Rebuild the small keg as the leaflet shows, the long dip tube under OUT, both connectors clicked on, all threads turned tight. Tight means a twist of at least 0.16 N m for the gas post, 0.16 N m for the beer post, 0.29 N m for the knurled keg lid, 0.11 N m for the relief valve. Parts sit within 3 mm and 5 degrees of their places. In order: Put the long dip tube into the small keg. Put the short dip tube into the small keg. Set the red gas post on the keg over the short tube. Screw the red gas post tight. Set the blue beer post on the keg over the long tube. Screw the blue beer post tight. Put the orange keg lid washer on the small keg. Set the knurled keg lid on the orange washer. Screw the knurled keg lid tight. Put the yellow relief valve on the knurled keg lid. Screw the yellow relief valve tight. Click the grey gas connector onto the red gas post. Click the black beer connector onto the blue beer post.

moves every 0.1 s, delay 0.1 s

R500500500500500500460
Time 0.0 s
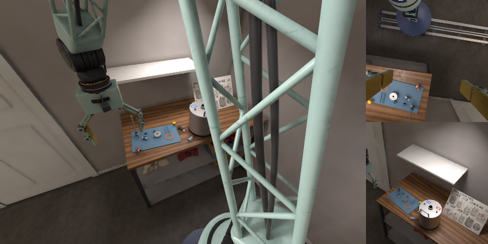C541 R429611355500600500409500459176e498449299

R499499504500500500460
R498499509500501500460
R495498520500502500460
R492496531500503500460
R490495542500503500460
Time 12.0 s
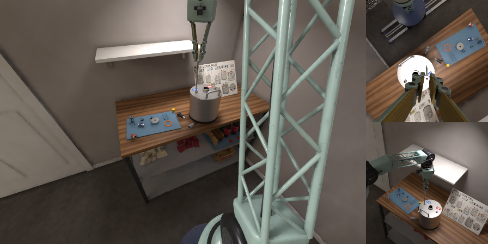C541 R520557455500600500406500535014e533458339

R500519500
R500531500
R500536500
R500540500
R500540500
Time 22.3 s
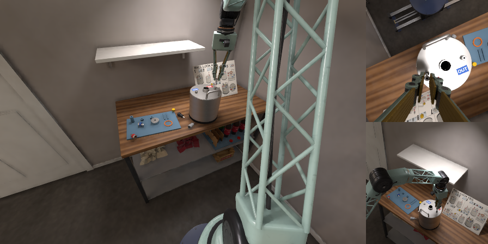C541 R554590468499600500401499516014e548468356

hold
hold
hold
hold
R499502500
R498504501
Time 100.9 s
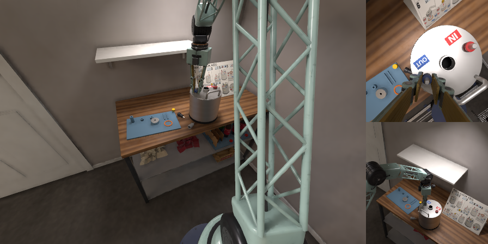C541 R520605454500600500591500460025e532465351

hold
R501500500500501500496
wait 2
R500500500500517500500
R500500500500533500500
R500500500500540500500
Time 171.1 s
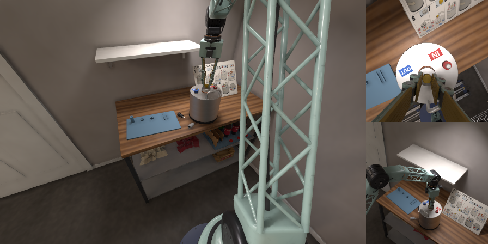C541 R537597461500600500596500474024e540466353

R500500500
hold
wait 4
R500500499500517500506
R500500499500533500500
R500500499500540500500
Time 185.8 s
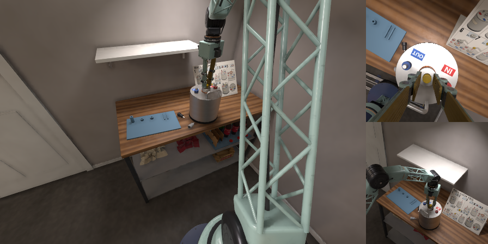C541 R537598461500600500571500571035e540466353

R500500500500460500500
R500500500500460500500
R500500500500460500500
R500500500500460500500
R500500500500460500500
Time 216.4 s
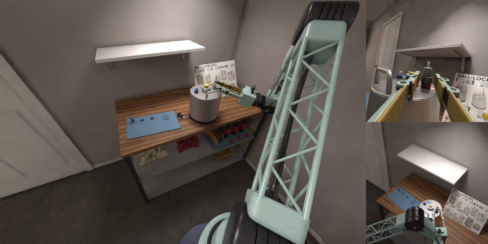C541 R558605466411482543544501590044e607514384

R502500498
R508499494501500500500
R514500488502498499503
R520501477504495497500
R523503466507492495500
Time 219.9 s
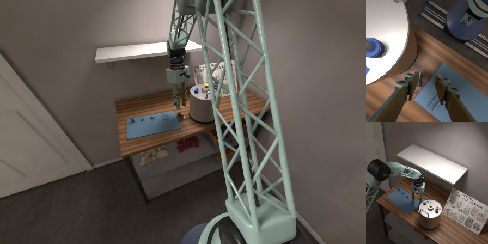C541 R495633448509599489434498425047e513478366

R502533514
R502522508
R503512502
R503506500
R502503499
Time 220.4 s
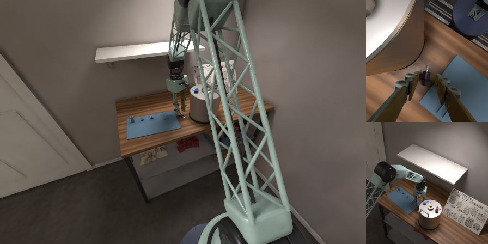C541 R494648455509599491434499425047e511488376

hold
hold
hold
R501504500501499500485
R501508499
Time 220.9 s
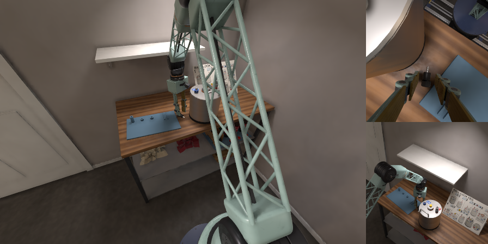C541 R495649455509599492434500425047e511488375

R502511499500499501500
R502513498500499501500
R502512499
R500510499
R501507500
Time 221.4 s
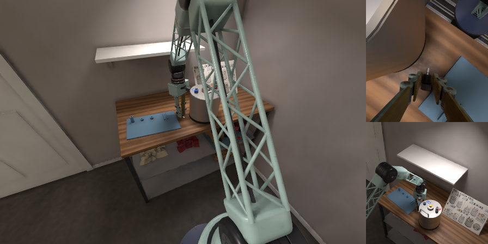C541 R496654454508599493435500424032e511489377

R500504500
R500502500
R500500500500500500483
R500500500
hold
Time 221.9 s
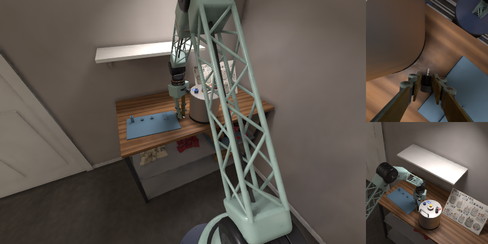C541 R496656454508599493435500424032e511490378

hold
hold
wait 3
R500500500500500500510
R500500500500500500508
hold
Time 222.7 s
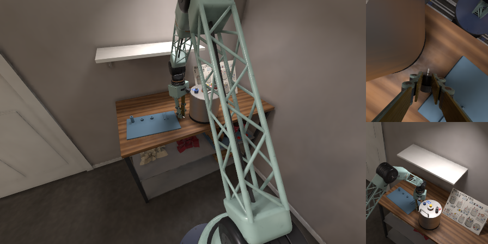C541 R496656454508599493435500424026e511490378

hold
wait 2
R501500499
R502500499
R502500499
hold
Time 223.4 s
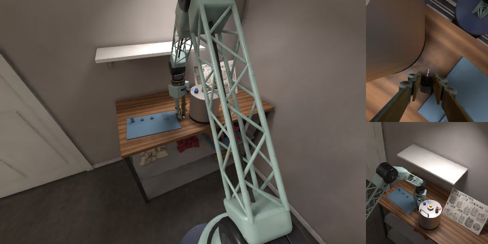C541 R496656454508599493435500424034e511490378

hold
hold
R500500499500500500481
hold
R500500500
hold
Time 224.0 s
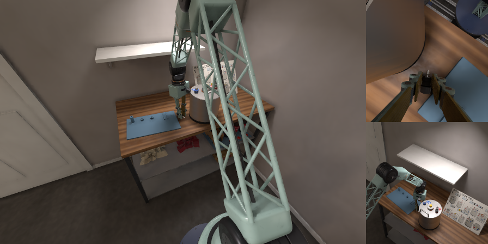C541 R496656454508599493435500424024e511490378

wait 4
R499498499
R500494497500499499500
R504487490501496494500
R509482480501493489500
R515478467501490482500
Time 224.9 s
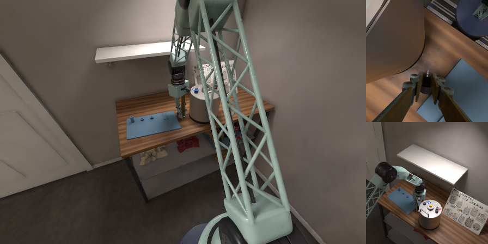C541 R497654452511599493437502422023e510488375

R522475458500487476500
R525471454500485473500
R527468454500484471500
R528465456499484470500
R528462460499484469500
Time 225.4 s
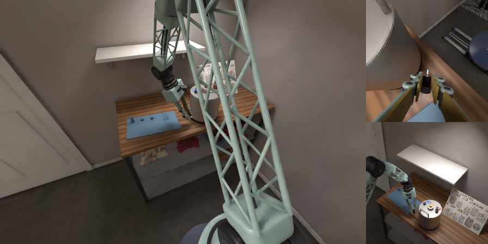C541 R508640431546589504463523410023e500475357

R527458465500485470500
R526455470500486471500
R524451481500486471500
R521450493500486471500
R515450508501487471500
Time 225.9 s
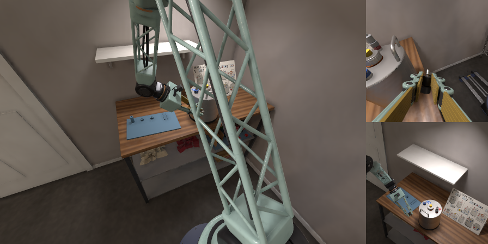C541 R523615413579554527510532406023e489468340

R509452522502486471500
R500460536502485471500
R493468545503484471500
R487478552503484471500
R484485553504483472500
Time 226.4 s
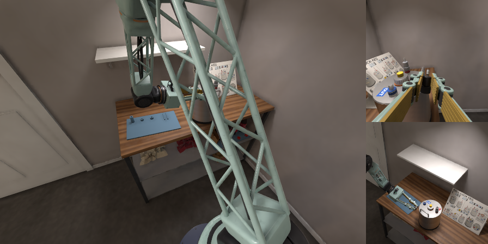C541 R525595427586519548544521413023e483473344

R483492550503483475500
R485497541503485479500
R489501528502489485500
R494504516501493491500
R498504507500496496500
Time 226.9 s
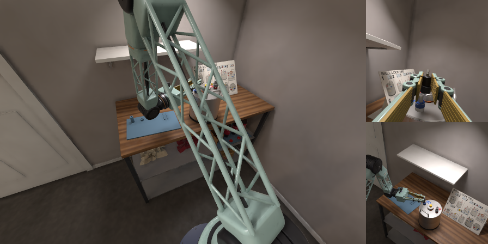C541 R518591450574486566567503426023e476491363

R500503503500498498500
R500502500
hold
hold
hold
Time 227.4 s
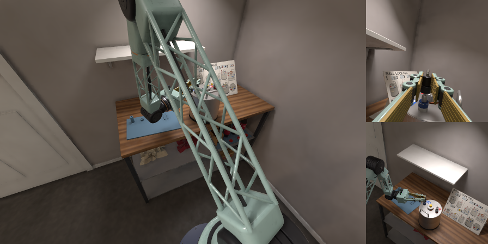C541 R517592452571483569570500428023e476494366

hold
R500502500
R500504500
R500505500
R500505500
R500505500
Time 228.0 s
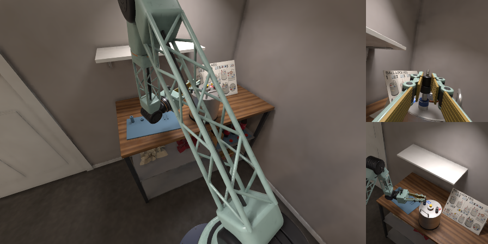C541 R517594452571483568570500428023e475495367

R500506500
R500506500
R500506500
R500507500
R500508500
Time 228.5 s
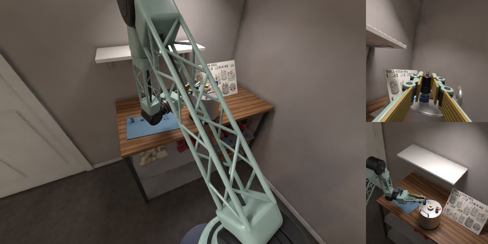C541 R517596452571482568570500428023e474497369

R500508500
R500509500
R500511501
R500510500
R500511500
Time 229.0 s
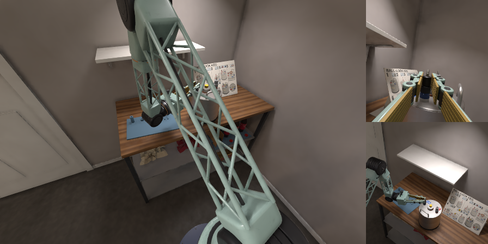C541 R517598452571481568570500428023e473500371

R500501501500500500500
R500500500498500501500
hold
hold
hold
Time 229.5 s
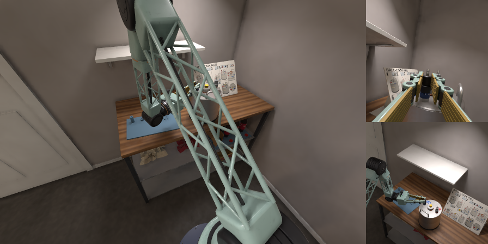C541 R517599452571482568570500428023e473499370

hold
R500499500499500501500
hold
R500498499
hold
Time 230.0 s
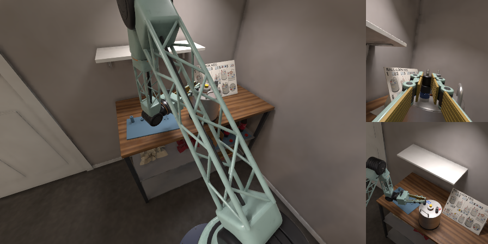C541 R517599452571483568570500428023e473498369

hold
R500500500
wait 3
R500500500500500500514
R500499499
hold
hold
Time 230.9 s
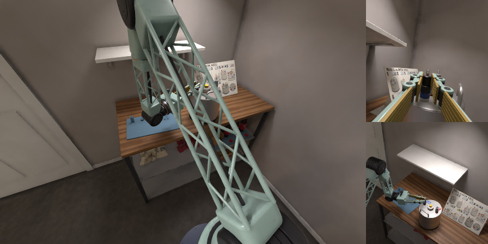C541 R517598452571483569570500428025e473498369

hold
hold
R499500500
hold
R497500498
R494498494
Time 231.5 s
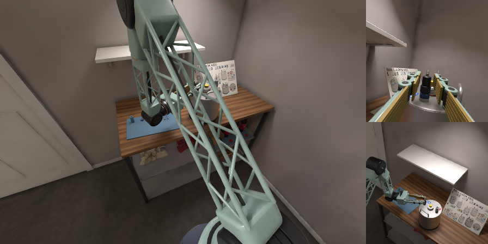C541 R517598451571483569570500428037e473498369

R488495489
R483490483
R479485479500501500540
R476480476500501500540
R475478477500501500540
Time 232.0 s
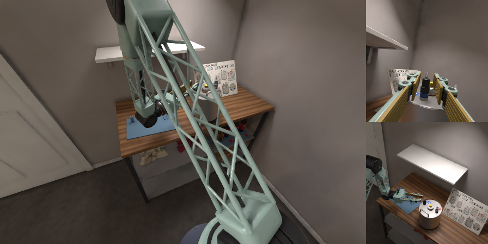C541 R510594444570483569570500428039e469494362

R477478478501501500540
R481481482501501500535
R487487487
R492492492
hold
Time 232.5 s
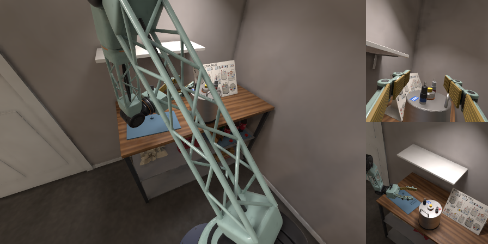C541 R499584434571484569570500428100e464486348

hold
hold
R500500500
hold
hold
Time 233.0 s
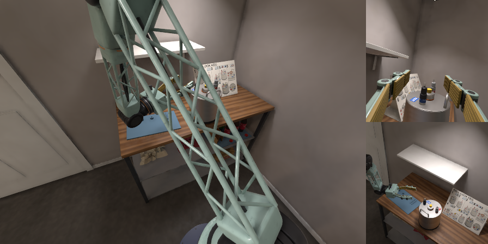C541 R498584433571483568569500428100e464486348

hold
hold
hold
hold
hold
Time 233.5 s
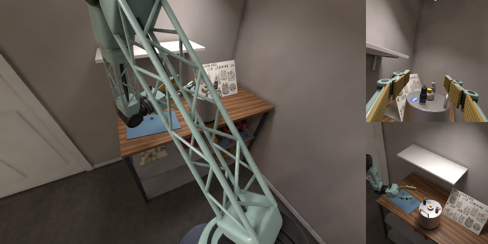C541 R498584433571483568569500428100e464486348

hold
hold
hold
hold
hold
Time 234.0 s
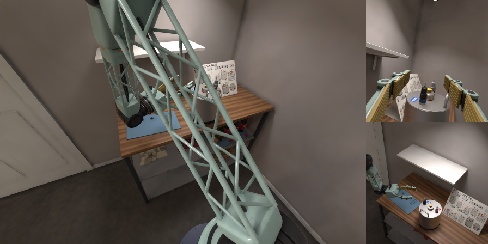C541 R498584433571483568569500428100e464486348

done
